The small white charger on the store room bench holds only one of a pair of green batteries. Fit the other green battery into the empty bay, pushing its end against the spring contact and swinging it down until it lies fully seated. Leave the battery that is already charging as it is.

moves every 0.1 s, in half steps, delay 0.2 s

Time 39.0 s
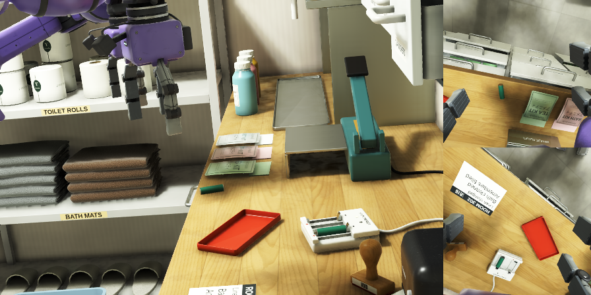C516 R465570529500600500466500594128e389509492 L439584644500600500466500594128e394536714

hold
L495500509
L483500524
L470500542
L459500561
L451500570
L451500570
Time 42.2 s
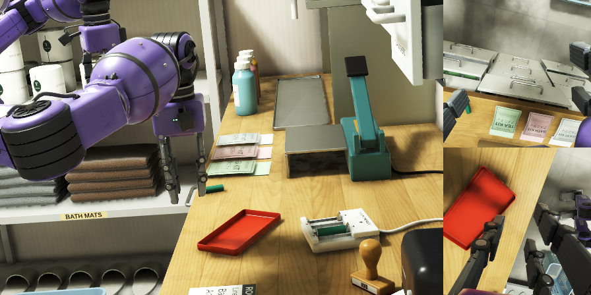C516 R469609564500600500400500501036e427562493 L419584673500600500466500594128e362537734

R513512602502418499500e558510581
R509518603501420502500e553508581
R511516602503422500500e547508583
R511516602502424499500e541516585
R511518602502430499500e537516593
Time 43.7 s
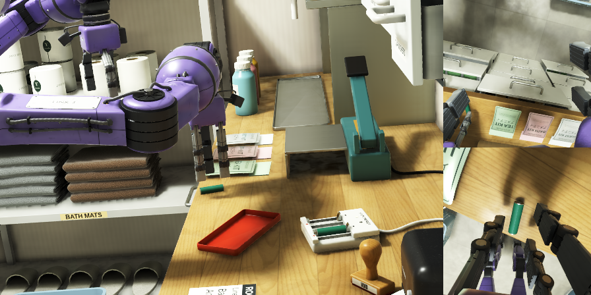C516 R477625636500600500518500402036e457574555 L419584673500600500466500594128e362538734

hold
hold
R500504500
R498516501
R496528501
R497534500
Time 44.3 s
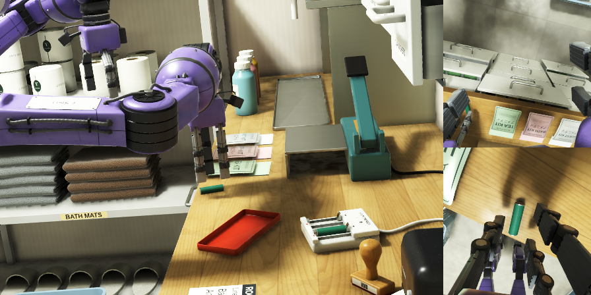C516 R476625636500600500518500402036e457575555 L419584673500600500466500594128e362538734

R500530500
R500520500
R500512500
hold
hold
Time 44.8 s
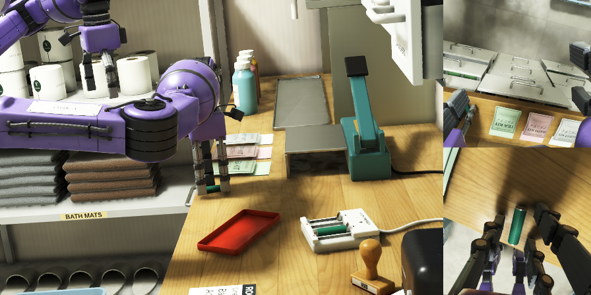C516 R476633636500600500518500402036e456579554 L419584673500600500466500594128e362538734

R500500500500498500474
hold
R500500500500500500500
hold
hold
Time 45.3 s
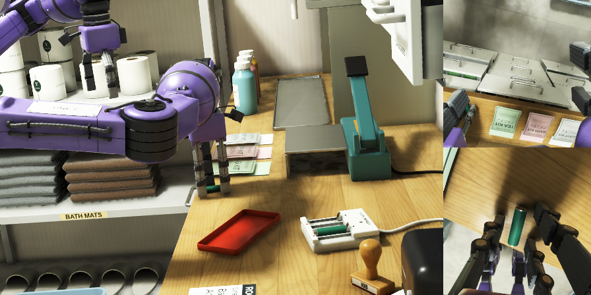C516 R476633636500600500519500402036e456579554 L419584673500600500466500594128e362538734

hold
hold
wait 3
R500492500500504500500
R502482496500510500500
R510470487500520500500
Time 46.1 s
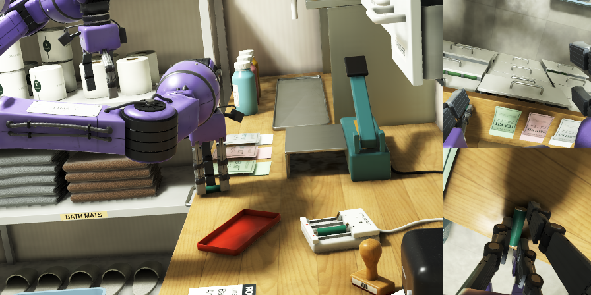C516 R476633636500600500519500402015e456579554 L419584673500600500466500594128e362538734

R520464474500528503500
R530466460500536503500
R533472452498544501500
R537478447498552501500e497482464
R538484449498558501500e495484465
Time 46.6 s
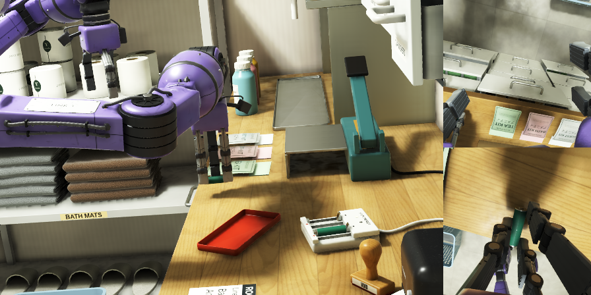C516 R480626631499600500497500400015e456576551 L419584673500600500466500594128e362538734

R540486447498564501500e495488468
R540490447498570501500e495490468
R540492444497574503500
R540492444497576503500
R540492444496580501500
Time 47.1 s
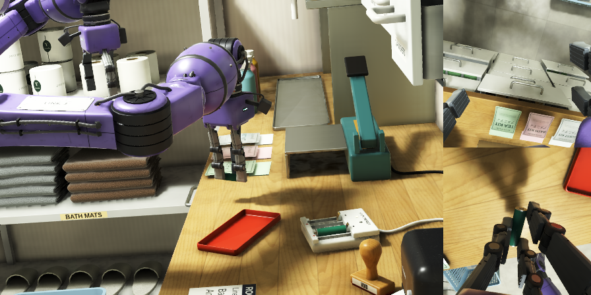C516 R491621616498600500443499418015e455572541 L419584673500600500466500594128e362537734

R540494447496582501500
R540496447496582501500
R538498446494582502500
R538498446494584502500
R540498444494584502500e497492490
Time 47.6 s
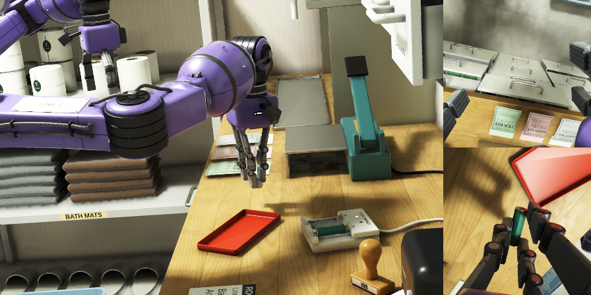C516 R502619601495600500402495480015e454571536 L419584673500600500466500594128e362538734

R540500444493580501500e498490491
R540500447494578499500e499490493
R540502447494574499500
R541498446493570501500
R538502446494566502500
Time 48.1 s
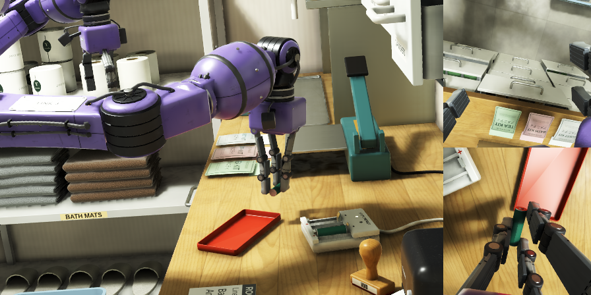C516 R512619586492600499417494555015e453569533 L419584673500600500466500594128e362538734

R540502447494562499500
R538502449494554499500
R535502454494546499500
R530504460494538499500
R523504468494532499500
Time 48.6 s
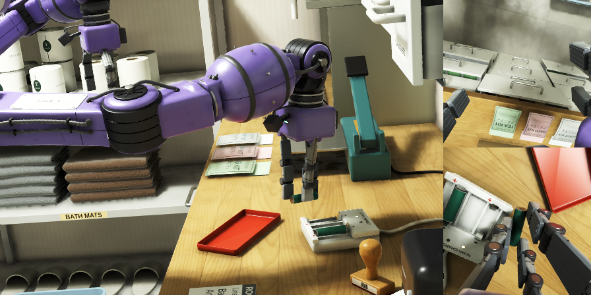C516 R523619572490600500464497593015e454568535 L419584673500600500466500594128e362537734

R516502479497522500500
R508502488497512500500
R503502495499506498500
R502500499500502500500
hold
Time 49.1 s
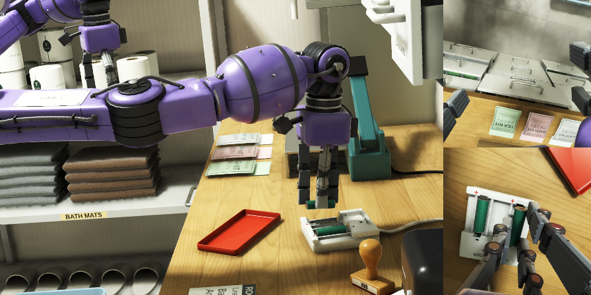C516 R529620564490599499489500599015e455567540 L419584673500600500466500594128e362537734

L500500500
R500502500
R501510502
R504520502
R506522501
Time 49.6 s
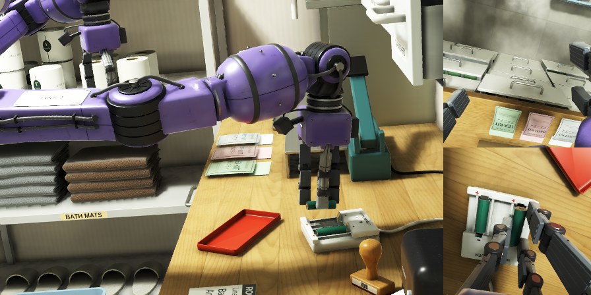C516 R529621564490599499490500600015e455567540 L419584673500600500466500594128e362537734

R506516501
R507510499
R507508499
R506508501501500494500
R501508502501500489500
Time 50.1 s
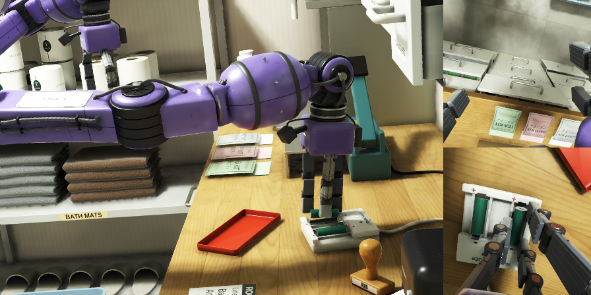C516 R530625564489599499490500600015e456569543 L419584673500600500466500594128e362537734

R499506498501500486500
R497504500503500487500
R497504500502500490500
R494504499501500494500e490498472
R496504498499500496500
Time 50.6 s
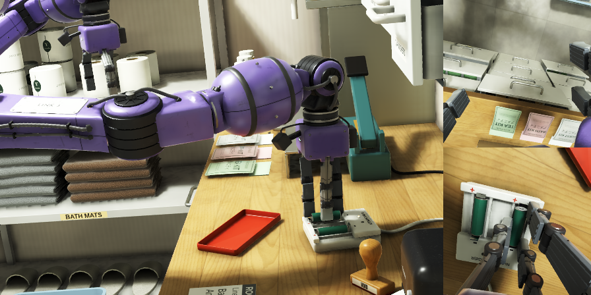C516 R531626564499600500490500600015e453571534 L419584673500600500466500594128e362537734

hold
hold
hold
R499500498501500502510
R499498498
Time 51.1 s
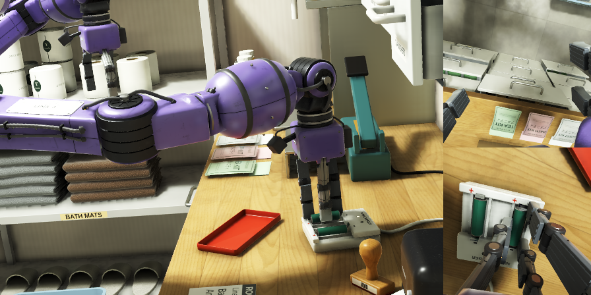C516 R530627564502600500490500600015e452571530 L419584673500600500466500594128e362537734

hold
hold
hold
hold
hold
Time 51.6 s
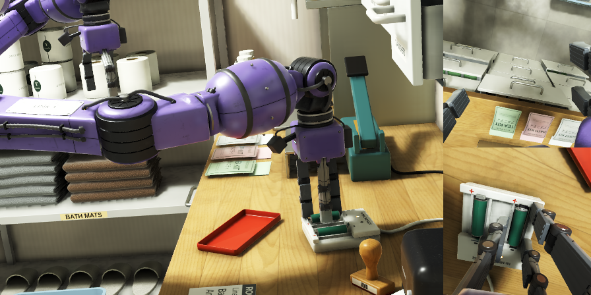C516 R530626564502600501490500600025e452571529 L419584673500600500466500594128e362537734

hold
R500488500
R500478503498500501500
R500480513
R499492521
R500498523500502503500
R501504520
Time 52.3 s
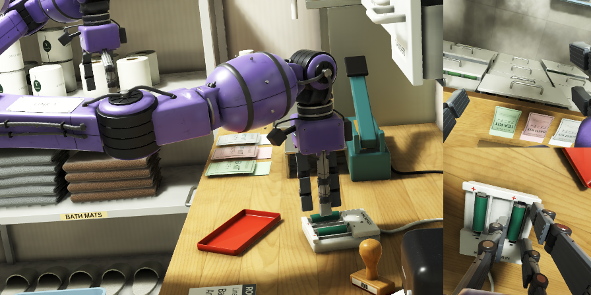C516 R530623565501600500490500600025e452569531 L419584673500600500466500594128e362537734

R500512510
R500518503
R500518500
R498518501
R498518501
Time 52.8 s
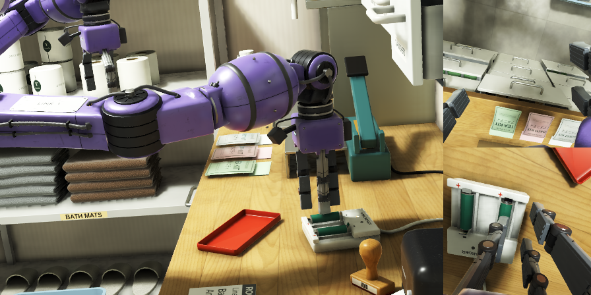C516 R530625569500600500491500600025e453570534 L419584673500600500466500594128e362537734

R500520500
hold
R500520500
hold
hold
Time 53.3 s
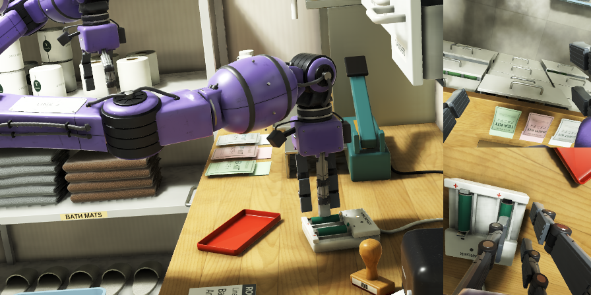C516 R530626569501600499491501600025e454571535 L418584673500600500466500594128e362537734

R500520500
R500510500
R500490500
R494470499
R486454501
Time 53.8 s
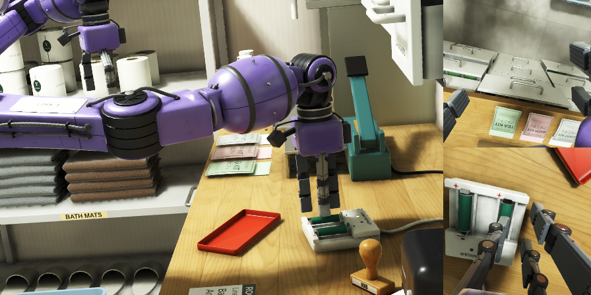C516 R530626569500600499491501600025e454571535 L419584673500600500466500594128e362538734

R468452502502500499534
R448452503
R436458503501500502540e480480444
R433464506500500503540
R438470506500500503540
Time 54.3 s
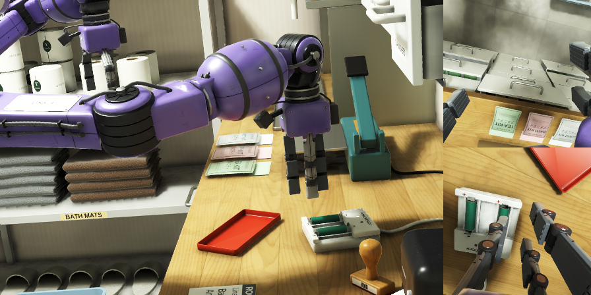C516 R523615570501600500491500600025e451567527 L419584673500600500466500594128e362537734

R450472505501500502540
R466478502501500502540
R480486501501500502540
R491492502500500503540
R497496503500500503540
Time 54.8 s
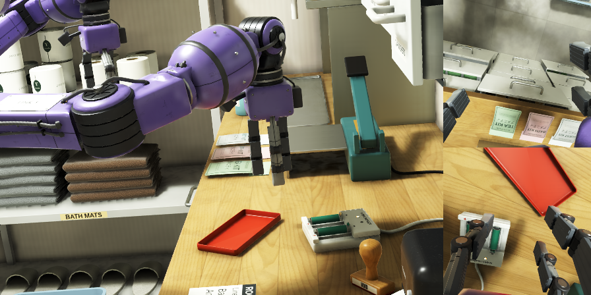C516 R509607571501600500491500600066e446564516 L419584673500600500466500594128e362538734

R500500503500500500532
R500500500
hold
hold
hold
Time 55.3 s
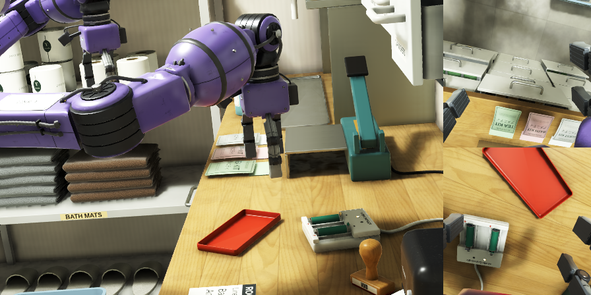C516 R507606571500600500491500600128e446563516 L419584673500600500466500594128e362538734

hold
hold
hold
hold
hold
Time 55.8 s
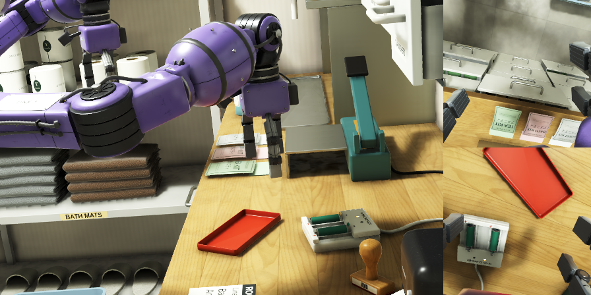C516 R507606571500600500491500600128e446563516 L419584673500600500466500594128e362538734

hold
hold
hold
hold
hold
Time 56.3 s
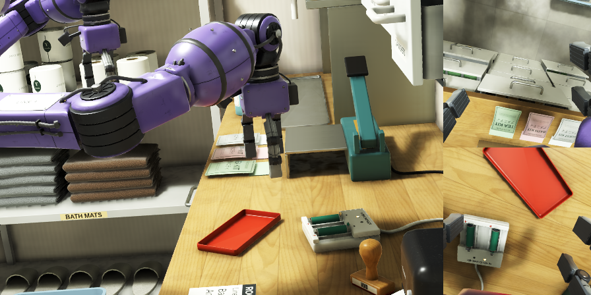C516 R507606571500600500491500600128e446563516 L419584673500600500466500594128e362538734

done
